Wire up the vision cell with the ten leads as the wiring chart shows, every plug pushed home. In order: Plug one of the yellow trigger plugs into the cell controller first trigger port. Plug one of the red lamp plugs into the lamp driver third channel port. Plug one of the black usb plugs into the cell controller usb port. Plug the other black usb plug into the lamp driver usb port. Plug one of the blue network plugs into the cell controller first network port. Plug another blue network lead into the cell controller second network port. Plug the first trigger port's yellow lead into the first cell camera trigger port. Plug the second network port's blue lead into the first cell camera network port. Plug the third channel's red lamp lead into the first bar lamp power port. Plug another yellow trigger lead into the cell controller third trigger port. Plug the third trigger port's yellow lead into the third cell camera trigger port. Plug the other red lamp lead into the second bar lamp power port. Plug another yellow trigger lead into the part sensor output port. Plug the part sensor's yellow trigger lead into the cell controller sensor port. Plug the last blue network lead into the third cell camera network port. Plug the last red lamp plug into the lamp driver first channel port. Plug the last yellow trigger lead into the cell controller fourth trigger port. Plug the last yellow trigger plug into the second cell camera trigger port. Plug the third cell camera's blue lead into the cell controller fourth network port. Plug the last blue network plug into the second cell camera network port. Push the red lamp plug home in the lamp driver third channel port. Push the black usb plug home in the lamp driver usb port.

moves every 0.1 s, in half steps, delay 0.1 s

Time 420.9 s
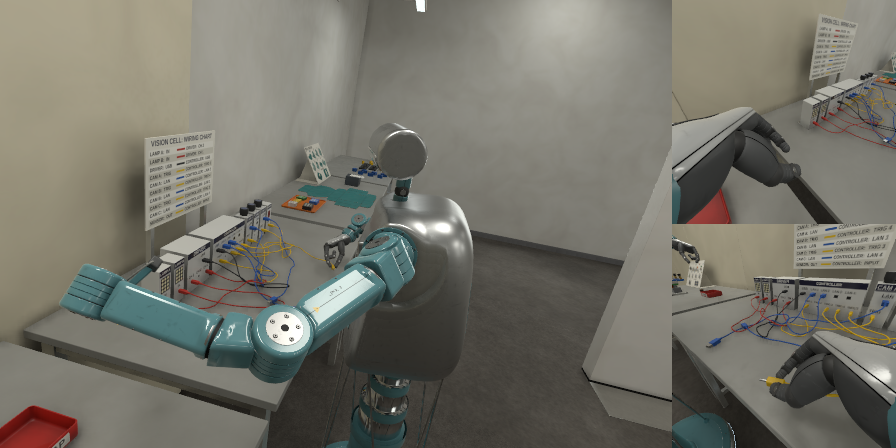C518 R521655607505574433400500492000t516536623i517557624m507544563e603615608 L420612424536574556584500446012t515472625i515434625m506457574e492591381

hold
hold
R493500507500506500500
R482496517500514500500
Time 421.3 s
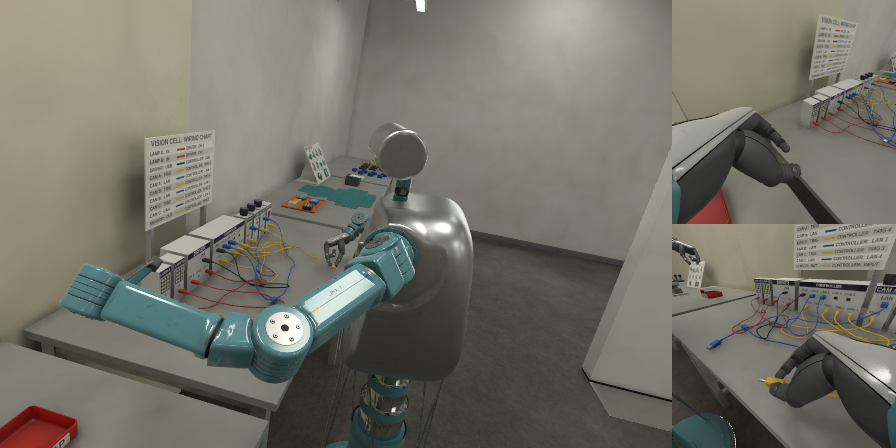C518 R520654607505574433400500492001t516536623i517557625m507545563e603615608 L420612424536574556584500446012t515472625i515434625m506457574e492591381

R473494525500522500500
R469490530500528500500
R463488534500532500500
R458486537501536502500
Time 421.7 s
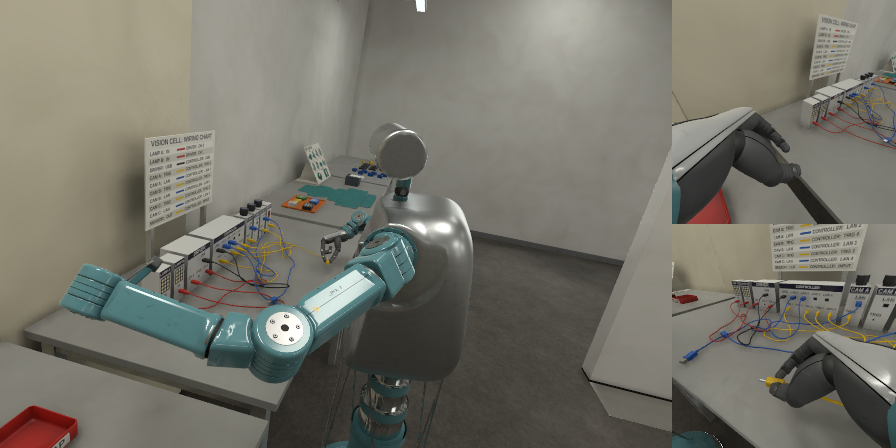C518 R514652613494574433400500509001t516536623i517557625m507545563e603615608 L420612424536574556584500446012t515472625i515434625m506457574e492591381

R455486541501536502500
R455486541500536500500i501487495e495492511
R455486541502538499500
R456486539502538499500t502516494i502484493
